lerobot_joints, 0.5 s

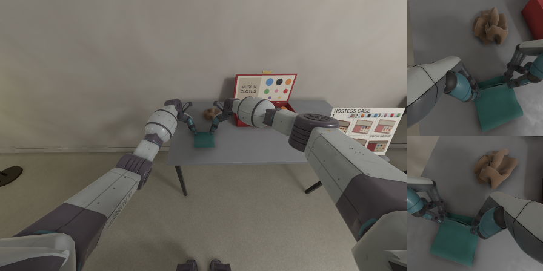R joints 79 23 -91 53 97 -57 39, 797 -57 28, -51 44 -74, 82 0 -57, 0, tips 21 46 154, 25 65 155, 9 56 79. L joints 55 9 -24 53 42 -83 29, 796 61 24, -51 -47 -72, -82 -1 58, 0, tips 21 -47 154, 25 -65 155, 9 -56 78. Torso joints 555. Base. Head 0 48. Camera 125 0 733, 67 0 -74, 0 -100 0
{"right_j1.pos": 78.5, "right_j2.pos": 22.6, "right_j3.pos": -90.6, "right_j4.pos": 52.6, "right_j5.pos": 96.8, "right_j6.pos": -56.8, "right_j7.pos": 39.4, "right_grip.pos": 0, "right_thumb_x.pos": 20.6, "right_thumb_y.pos": 46.3, "right_thumb_z.pos": 153.7, "right_index_x.pos": 24.8, "right_index_y.pos": 65.5, "right_index_z.pos": 155.3, "right_middle_x.pos": 8.9, "right_middle_y.pos": 55.5, "right_middle_z.pos": 78.9, "left_j1.pos": 54.8, "left_j2.pos": 8.6, "left_j3.pos": -23.5, "left_j4.pos": 52.7, "left_j5.pos": 42.2, "left_j6.pos": -83.4, "left_j7.pos": 29.3, "left_grip.pos": 0, "left_thumb_x.pos": 20.6, "left_thumb_y.pos": -47.0, "left_thumb_z.pos": 154.1, "left_index_x.pos": 25.0, "left_index_y.pos": -64.6, "left_index_z.pos": 155.1, "left_middle_x.pos": 8.6, "left_middle_y.pos": -56.3, "left_middle_z.pos": 78.1, "t1.pos": 554.9, "forward.pos": 0.0, "left.pos": 0.0, "turn_left.pos": 0.0, "pan.pos": 0.0, "tilt.pos": 47.9}

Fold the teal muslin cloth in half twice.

{"right_j1.pos": 78.5, "right_j2.pos": 21.9, "right_j3.pos": -90.3, "right_j4.pos": 51.3, "right_j5.pos": 97.0, "right_j6.pos": -57.0, "right_j7.pos": 38.6, "right_grip.pos": 0, "right_thumb_x.pos": 22.1, "right_thumb_y.pos": 61.1, "right_thumb_z.pos": 149.1, "right_index_x.pos": 26.8, "right_index_y.pos": 51.8, "right_index_z.pos": 150.4, "right_middle_x.pos": 8.9, "right_middle_y.pos": 55.5, "right_middle_z.pos": 79.0, "left_j1.pos": 55.4, "left_j2.pos": 8.3, "left_j3.pos": -23.5, "left_j4.pos": 51.4, "left_j5.pos": 42.2, "left_j6.pos": -83.0, "left_j7.pos": 28.8, "left_grip.pos": 0, "left_thumb_x.pos": 22.7, "left_thumb_y.pos": -63.8, "left_thumb_z.pos": 148.5, "left_index_x.pos": 27.6, "left_index_y.pos": -49.0, "left_index_z.pos": 148.8, "left_middle_x.pos": 8.6, "left_middle_y.pos": -56.3, "left_middle_z.pos": 78.0, "t1.pos": 554.8, "forward.pos": 0.0, "left.pos": -0.1, "turn_left.pos": 0.0, "pan.pos": 0.1, "tilt.pos": 47.9}
